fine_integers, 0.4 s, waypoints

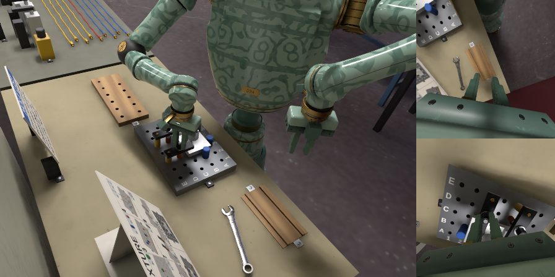R 344 -168 950, 2 0 -100, -10 -100 0, 16. L 389 175 1111, 0 1 -100, -22 97 1, 27. Base. Camera 1028 64 1681, -71 -15 -69, -30 95 10
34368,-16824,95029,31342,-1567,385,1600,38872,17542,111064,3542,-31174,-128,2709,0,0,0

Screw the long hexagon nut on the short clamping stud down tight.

34514,-16906,95180,27580,-14833,463,797,38869,17531,111061,3542,-31174,-128,2709,3,0,0
